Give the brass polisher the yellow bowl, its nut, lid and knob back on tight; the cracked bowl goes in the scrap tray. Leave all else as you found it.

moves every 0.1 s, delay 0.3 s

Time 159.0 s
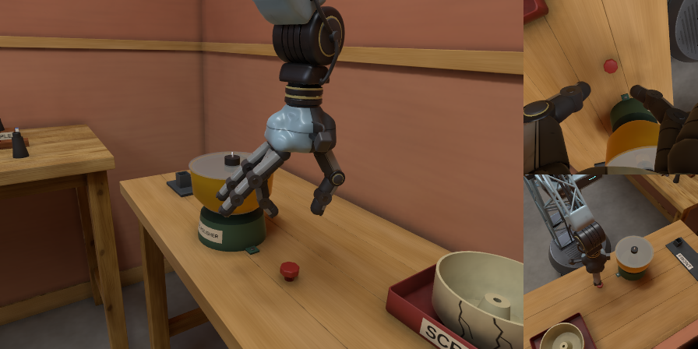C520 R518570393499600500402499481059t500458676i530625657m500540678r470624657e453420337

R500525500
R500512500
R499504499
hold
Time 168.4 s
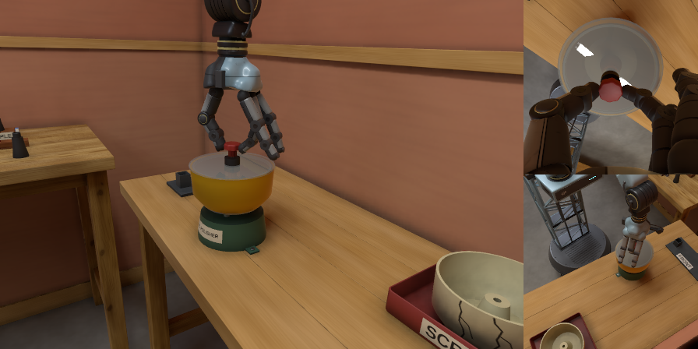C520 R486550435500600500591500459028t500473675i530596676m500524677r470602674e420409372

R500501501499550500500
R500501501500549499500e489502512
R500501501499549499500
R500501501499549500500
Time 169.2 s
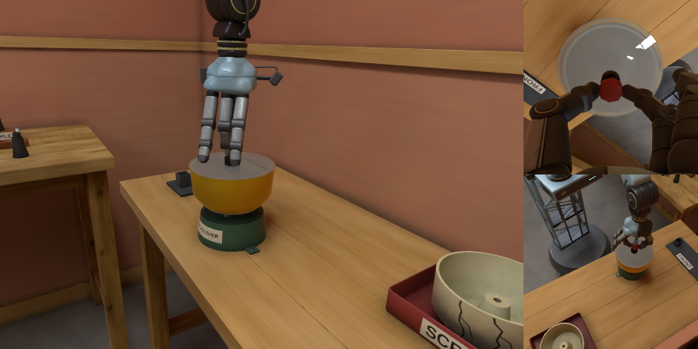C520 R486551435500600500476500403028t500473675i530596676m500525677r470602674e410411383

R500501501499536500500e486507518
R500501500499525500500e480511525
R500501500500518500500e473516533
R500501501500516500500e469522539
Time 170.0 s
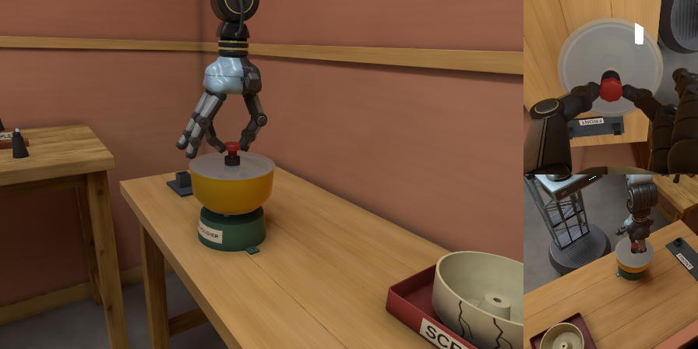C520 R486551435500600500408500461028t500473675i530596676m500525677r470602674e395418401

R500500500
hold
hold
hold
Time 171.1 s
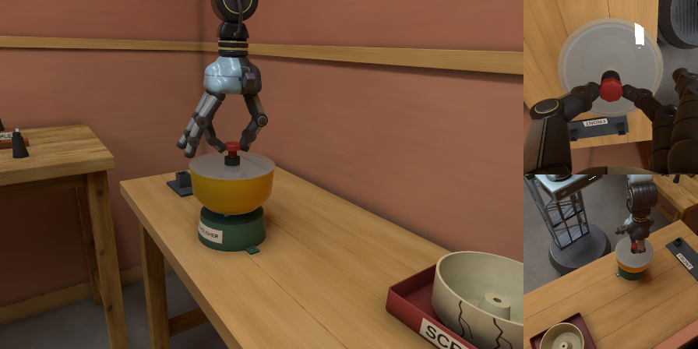C520 R486551435500600500406500465028t500473675i530596676m500525677r470602674e392421405

R500501501500488500500m500500499r500499501
R500501500500479500500t500499500r500497502
R500501499500469500500t500499500m500500501r500497502e512489485
R500500499500459500500t500495500i500505497m500503500r500504498
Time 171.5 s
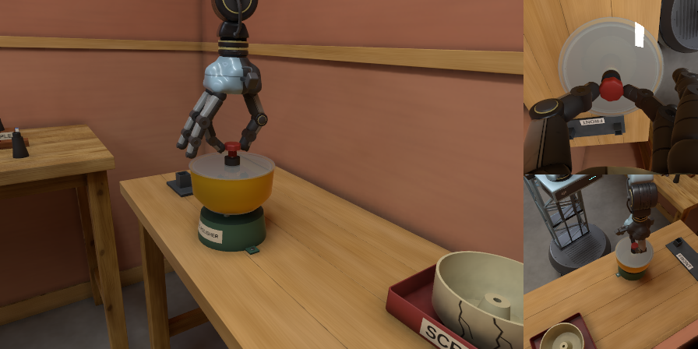C520 R486551436500600500409500458031t500472675i530596676m500527677r470602674e391422407

R501500499500453500500t500493500i500515492m500505500r500513491
R500500500500450500500t500494500i500517490m500505500r500516489
R500500500501449500500t500497500i500516489m500503500r500517487
R500499500501448501500i500512491r500512490
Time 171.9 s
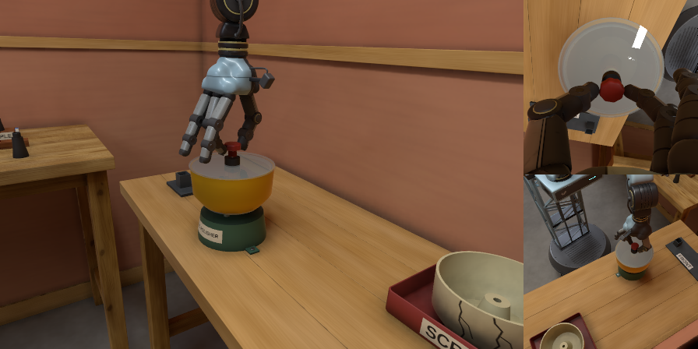C520 R486551436500600500438500422036t500470675i530598675m500529678r470602674e394419403

R500499499500449500500i500511491r500509493
R500500500500449500500i500508493r500505496
R499500500500449500500i500505496
R501500499501449501500i500503498r500501499
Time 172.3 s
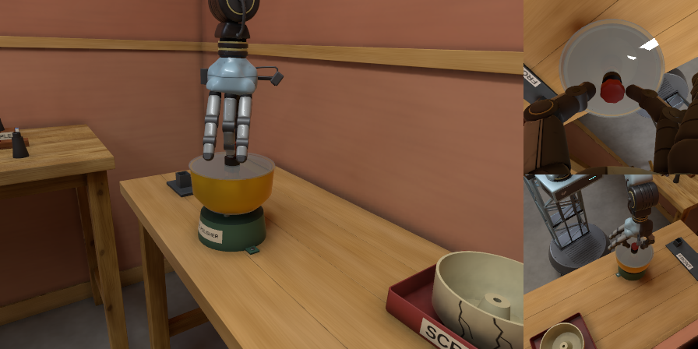C520 R486551436500600500506500400044t500465675i530618663m500533678r470620660e400415395

R500500499501449501500
R500499500501449500500
R500500500500449500500
R500500500500449500500
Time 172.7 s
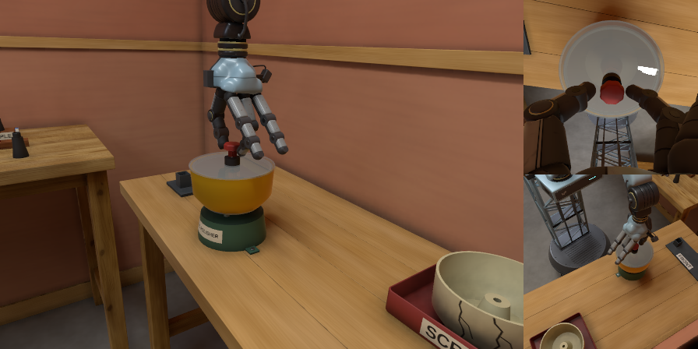C520 R487551436500600500570500429044t500465675i530625657m500533678r470624657e406412388

R500500499500449501500
R500499499500449501500
R500500500500449500500
R500500500501449500500
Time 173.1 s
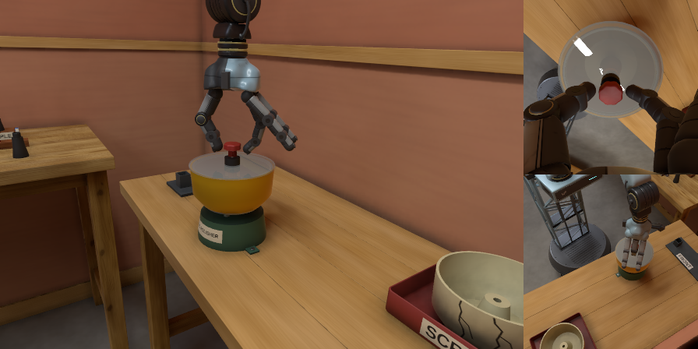C520 R487551436501600500600499493044t500465675i530625657m500533678r470625657e412410382

R500500499501449501500
R501499499500449501500
R501500500500450500500
R499500500500450500500
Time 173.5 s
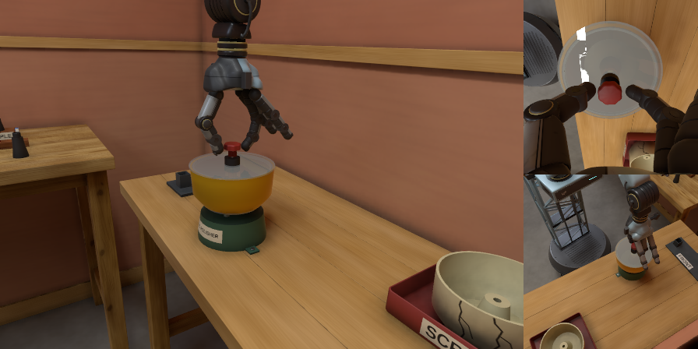C520 R486551436500600500579499561044t500465675i530625657m500533678r470625657e417410376

R500500499500449501500
R500500500500449501500
R501500500500449501500
R500500500500449500500
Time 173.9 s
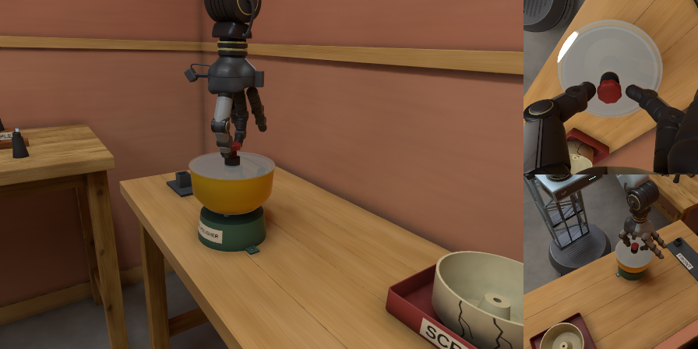C520 R486551435500600500520500598044t500465675i530625657m500533678r470625657e422409371

R500500500501449500500
R500501500501449501500
R500500500500449501500
R501500500500449500500
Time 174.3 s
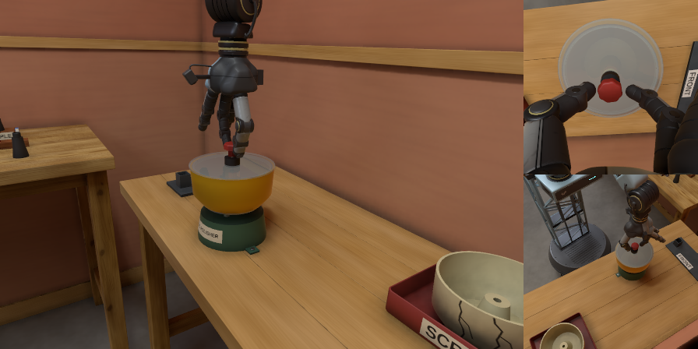C520 R487551435500600500450500587044t500465675i530625657m500533678r470625657e428410365

R500500500500449500500
R500500499500449501500
R500500500500449501500
R500500500500449501500
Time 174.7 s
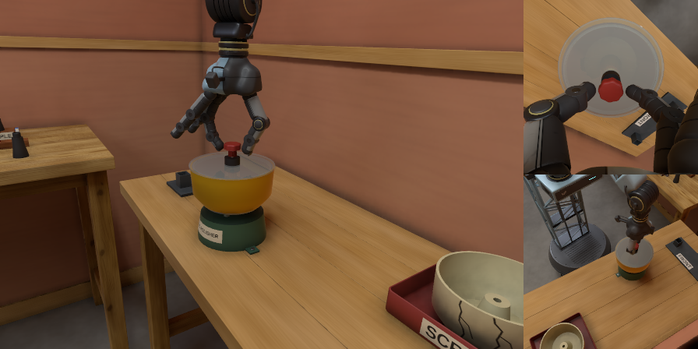C520 R487551436500600500405500532044t500465675i530625657m500533678r470625657e434411360

R500500500500449500500
R500500500500450500500
R500500500501451501500
R499500500501459501500e521511482
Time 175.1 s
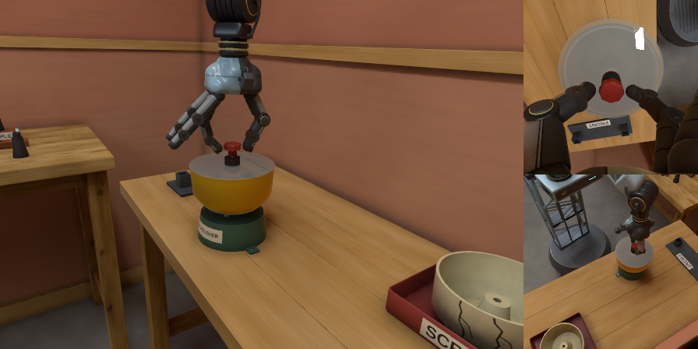C520 R487551435500600499408499461044t500465675i530625657m500533678r470625657e440414354

R500501500500469500500e526516478
R500501500500477500500e529520476
R500500500500487500500
hold
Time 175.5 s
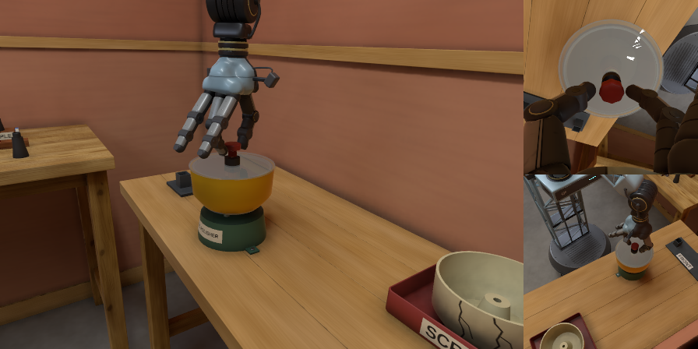C520 R487551435500600500449500414044t500465675i530625657m500533678r470625657e447417347

hold
hold
hold
hold
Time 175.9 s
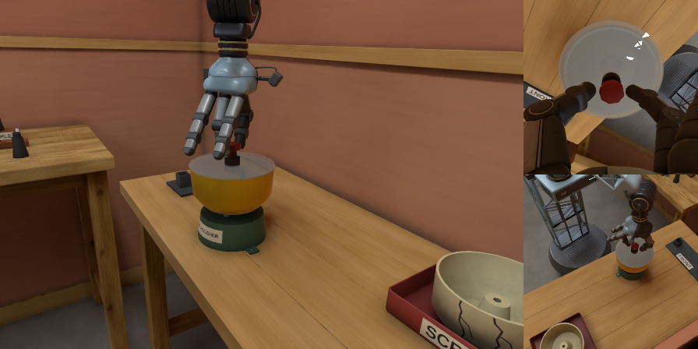C520 R487551435500600500464500407044t500465675i530625657m500533678r470625657e455422341

Rt500502500m500499500
Rt500505500m500495500
Rt500508500m500492500
Rt500509500m500490500
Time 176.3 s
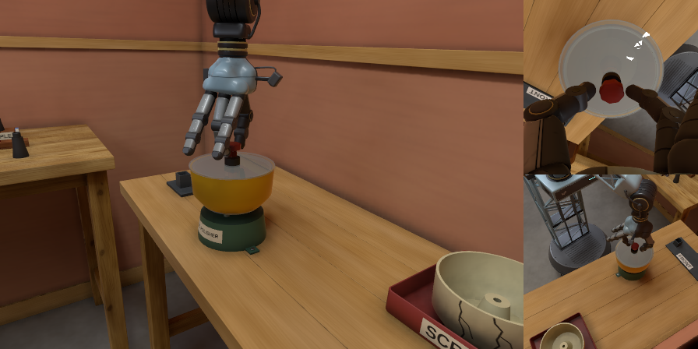C520 R487551435500600500463500407044t500465675i530625657m500533678r470625657e454422341

Rt500503499i500499501m500495499r500498501
Rt500507497i500496503m500486495r500494505
Rt500514494i500493506m500476490r500493506
Rt500517494i500492506m500472489r500492506
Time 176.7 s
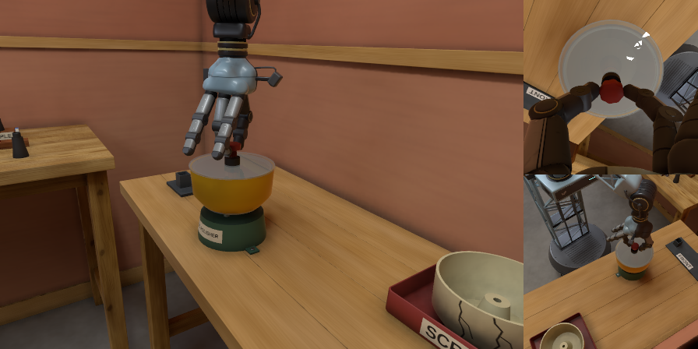C520 R487551435500600499463500407032t500472676i530625657m500528678r470625657e454422341

R500499501500504500500t500518494i500492506m500471489r500492506e505504496
R501499501500516500500i500492506r500492506e507505495
R501500500500530500500i500492505r500492505
R500500500500539500500i500492505r500492505
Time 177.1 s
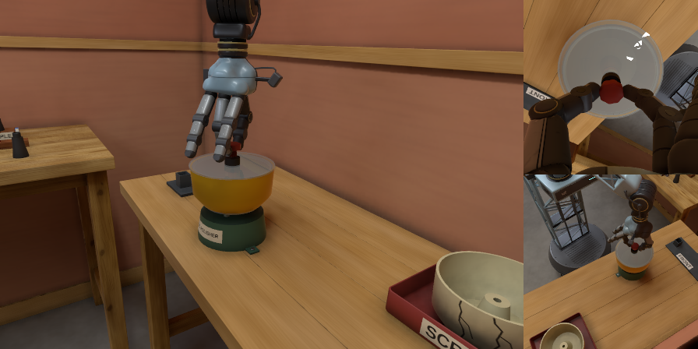C520 R487551435500600499463500407029t500474674i530617663m500526677r470616664e454422341

R500500500500544499500i500492505r500492505
R500500500500547499500i500492505r500492505e479486517
R500500501500548499500i500492505r500492504
R500500501500549500500i500494503r500493504
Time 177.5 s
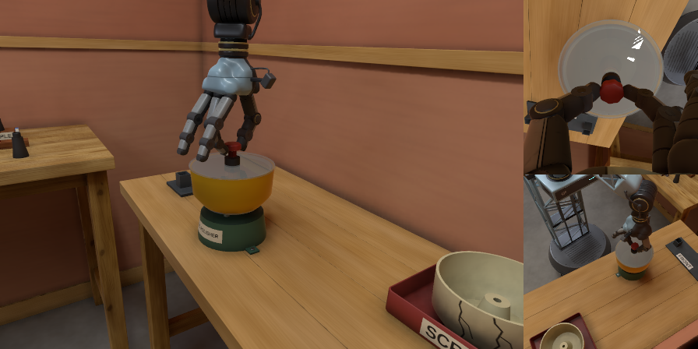C520 R487551435500600499428499431029t500474675i530607670m500526677r470607670e454422342

R500500501500549500500
R500500501500549499500i500498501r500496502
R500500501500549499500i500497501
R500500501500550499500
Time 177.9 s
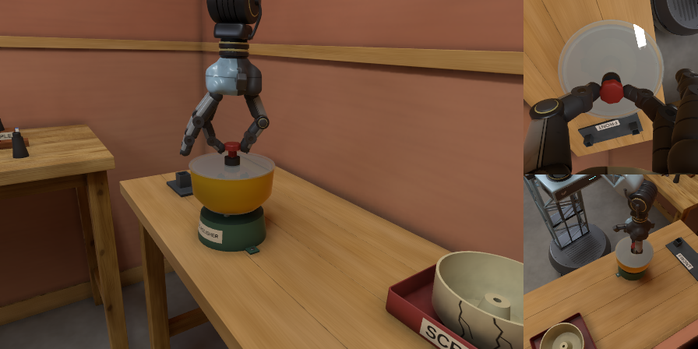C520 R487551435499600500400499492029t500474675i530599675m500526677r470598675e447417348

R500500501500550499500
R500500501500549499500
R500500501500549499500
R500500501500549500500
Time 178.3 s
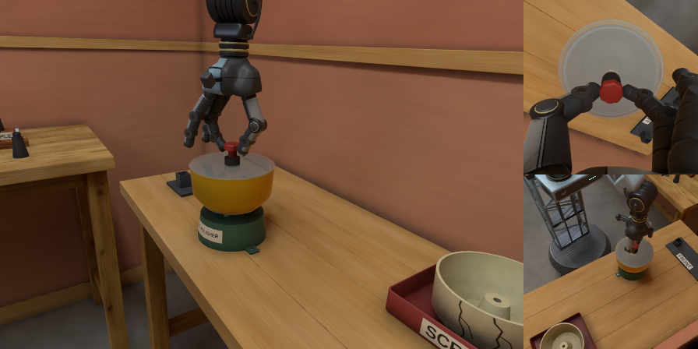C520 R487551435499600500418500558029t500474675i530595676m500526677r470595677e440414354

R501500501500549500500
R501500501500549500500
R500500501499549499500
R501500501499549499500
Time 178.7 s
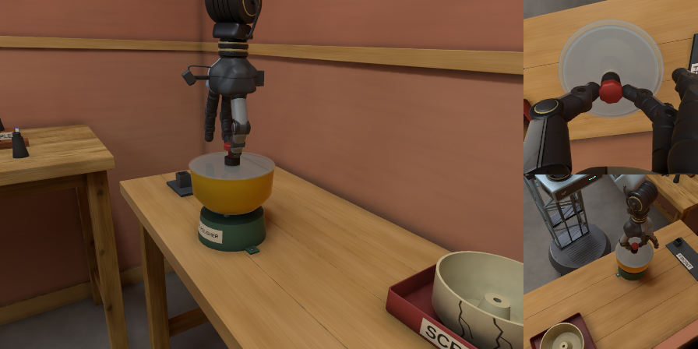C520 R487551435499600500474499597028t500473675i530595676m500525677r470595677e433411360

R501500501500549499500
R501500501500549500500
R501500501500550500500
R500500501500550500500
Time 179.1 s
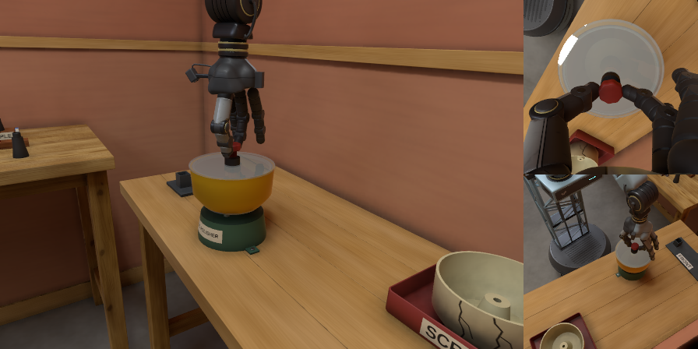C520 R487551435500600500542500591028t500473675i530595676m500525677r470595677e428410365

R500500501500549499500
R500500501499549499500
R500500501499549500500
R500501501500549500500
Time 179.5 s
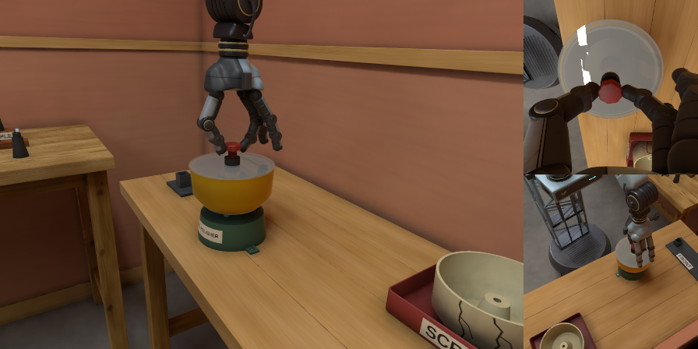C520 R487551435500600501590500543029t500473675i530595676m500524677r470595677e423410370

R500501501500549499500
R500500501499549499500
R500501501499549500500
R500501501500549500500
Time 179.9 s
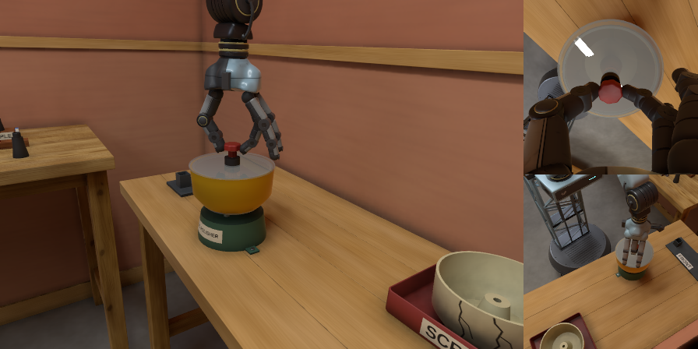C520 R487551435500600500597500475029t500473675i530595676m500525677r470595677e418410376

R500500501500549499500
R500501501499549499500
R500501501499550500500
R501501501500550500500
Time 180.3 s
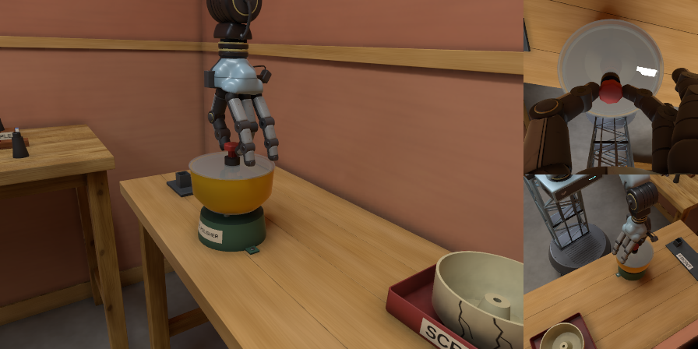C520 R487551435500600500559500419029t500473675i530595676m500525677r470595677e412410382

R501501501500549500500
R500501501499549500500
R500501501499549500500e488506515
R500501501499549499500
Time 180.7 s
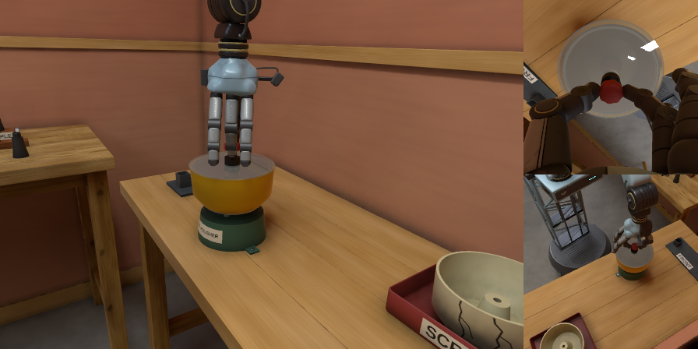C520 R487551435500600500493500400028t500473675i530595676m500525677r470595677e407412388

R500501500500548499500
R500501500500541500500e482511522
R500501500500534500500e477517530
R500501501499523500500e478519530
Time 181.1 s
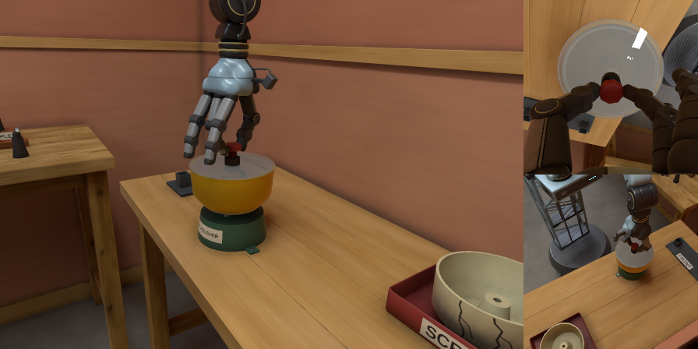C520 R487551435500600500431500428028t500474675i530595676m500526678r470595677e402414394

R500501501499511500500
R500501501500503500500
hold
hold
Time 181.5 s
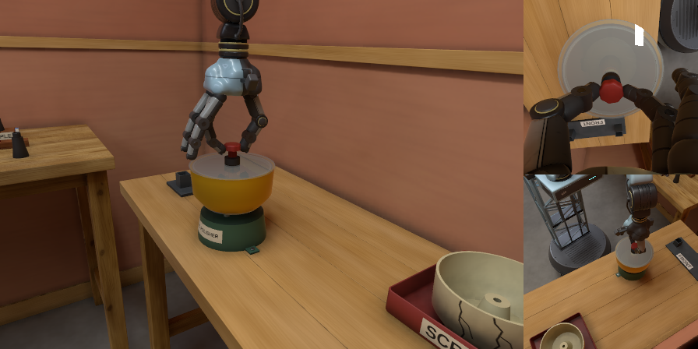C520 R487551435500600499407500463028t500474675i530595676m500526678r470595677e394420404

R500500500500500500500
hold
hold
hold
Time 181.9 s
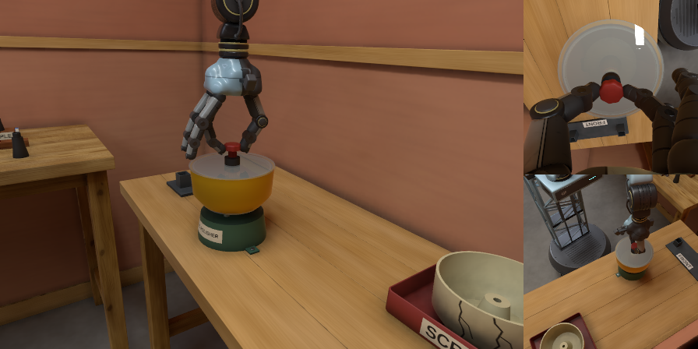C520 R487551435500600500407500464028t500474675i530595676m500526678r470595677e393421405

R500500500500500500500
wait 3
Rt500517494i500499500m500473489
R500500501500498500500t500508498m500487496e499502502
R500501501500495500500t500499500i500501500m500499500e497504505
R500501501500492500500i500501500m500501500e495505507
R500501501500489500500t500499500
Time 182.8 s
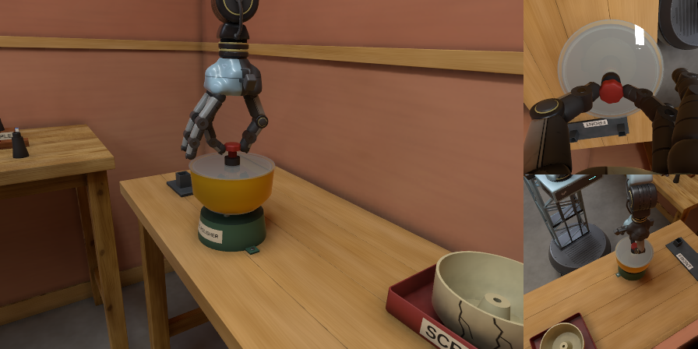C520 R487551435500600500406500465028t500474675i530595676m500525678r470595677e393421405

R500501500500480500500t500499500
R500500499500469500500t500498500m500501500
R501500499500459500500t500495500i500503498m500504500r500504498e516487480
R500500500501453500500t500494500i500516491m500505500r500516491
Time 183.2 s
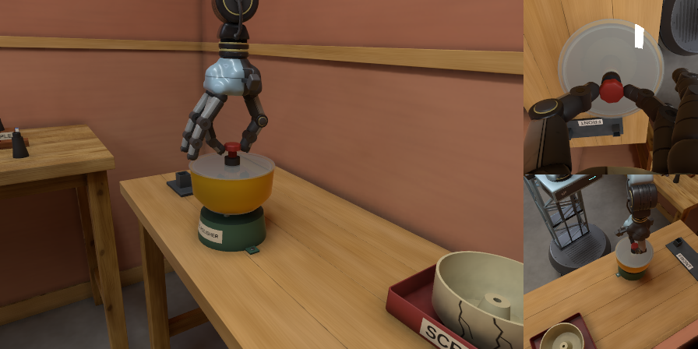C520 R487551435500600500410500456033t500472675i530595676m500528678r470595677e392422407

R501499500501449500500i500520489r500522487
R500499499500449500500i500519488m500501500r500519488
R500499500500449500500i500514489r500514490
R500500500500449501500i500506495r500509493
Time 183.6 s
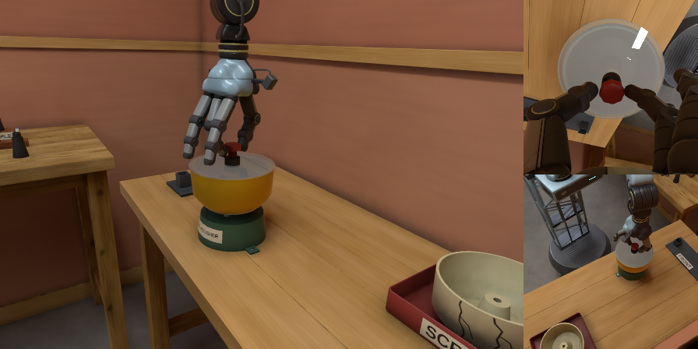C520 R487552435500600500445500416040t500468675i530600674m500531678r470599674e397418400

R500500500501449501500i500508493r500506495
R500500500501449500500r500504497
R499500499500449500500i500505496
R499499499500449500500i500505496
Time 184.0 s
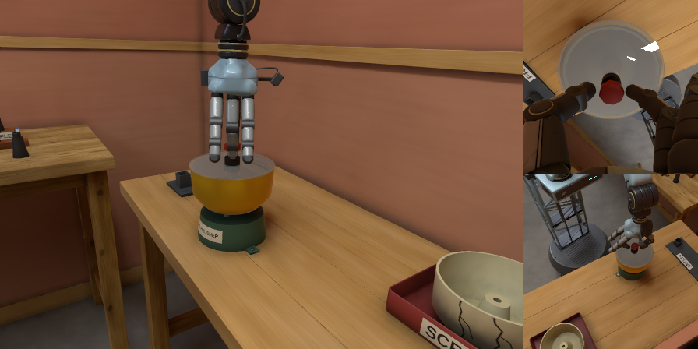C520 R487551435500600499514499401044t500465675i530617664m500533678r470621660e403414392

R500500500500449501500i500505496
R501500500501449501500r500502498
R501500500501449501500
R500500499501449500500
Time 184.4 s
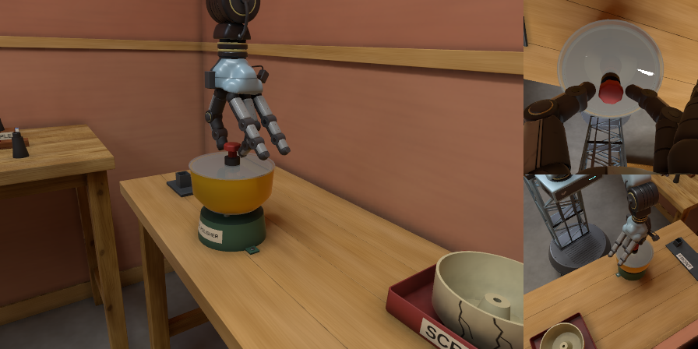C520 R486551435501600500576499435044t500465675i530622659m500533678r470623658e409411386

R499500500500449500500
R499500500500449500500
R500500500500449501500
R501500499500449501500
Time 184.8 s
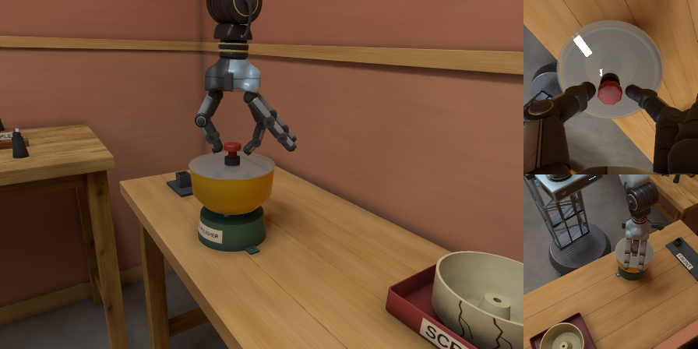C520 R487551435500600500600500502044t500465675i530625657m500533678r470623659e415410379

R501500500500449501500
R500500500501449500500
R499500500501449500500
R500500499500449500500
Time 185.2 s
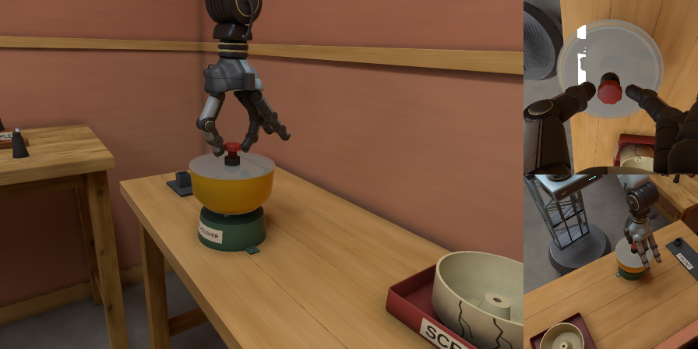C520 R487551435500600500573500568044t500465675i530625657m500533678r470623659e420410374

R500500500500449501500
R501500500500449501500
R501500499500449501500
R500500500500449500500
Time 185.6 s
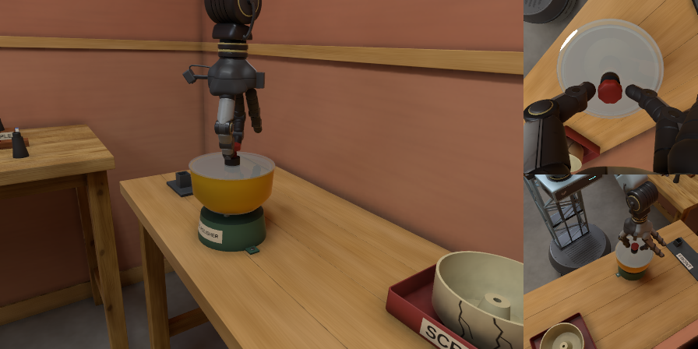C520 R487551435500600500510500600044t500465675i530625657m500533678r470623659e425410368

R500500500500449500500
R500499500500449500500
R500499500500449501500
R500500500500449501500
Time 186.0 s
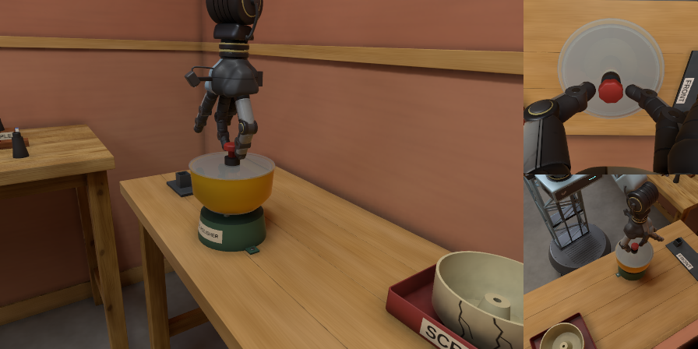C520 R487552435500600500442500581044t500465675i530625657m500532678r470623659e431411363

R500501500500449501500
R500500500501449500500
R500500500501449500500
R500500500500449501500
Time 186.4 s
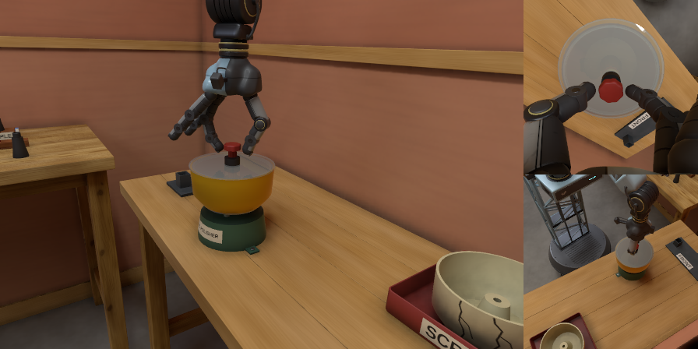C520 R487551435500600499402500522044t500465675i530625657m500532678r470623659e437413357

R500501500500449501500
R500500500500451501500
R499500500500457500500e521513482
R500500500500465500500e530520475
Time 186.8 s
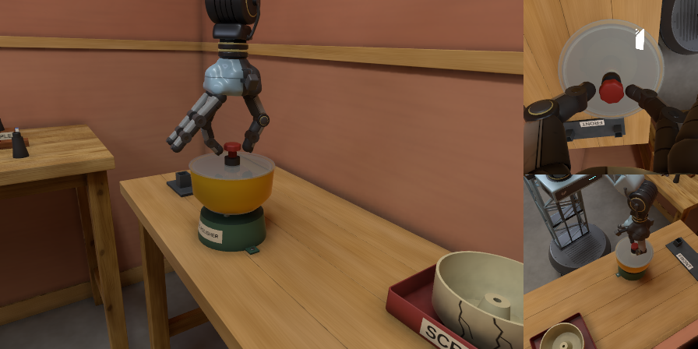C520 R487551435500600500412500452044t500465675i530625657m500532678r470623659e443415351

R500501500500477500500e528519477
hold
hold
hold
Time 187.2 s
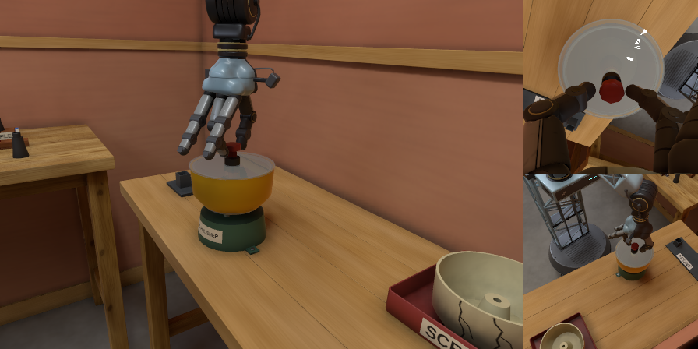C520 R486551435500600499456499410044t500465675i530625657m500532678r470623659e452421344

hold
hold
Rr500502498
Rt500503500m500496500
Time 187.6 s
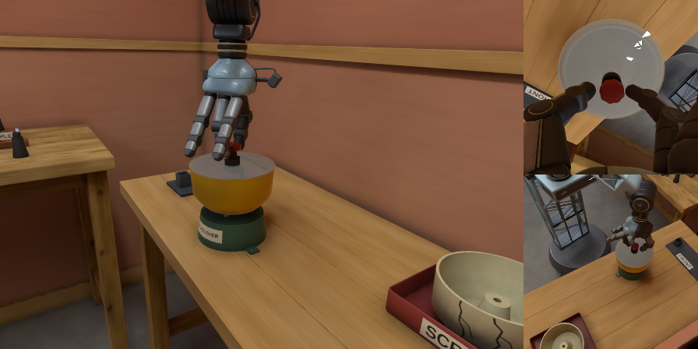C520 R486551435500600499464499407044t500465675i530625657m500532678r470623659e456423341

Rt500507500m500492500
Rt500510500m500490500
Rt500506501m500499500
Rt500500499i500498501m500495498r500502498
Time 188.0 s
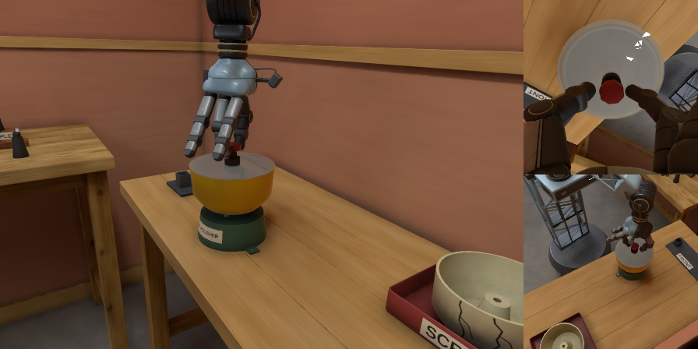C520 R487551435500600499464499407043t500466675i530625657m500532678r470622659e456423341

Rt500506497i500495504m500484494r500499501
Rt500513494i500493506m500473489r500495504
Rt500516494i500492506m500470488r500492506
R501499501501510500500t500517494i500492506m500470488r500491507e505504496
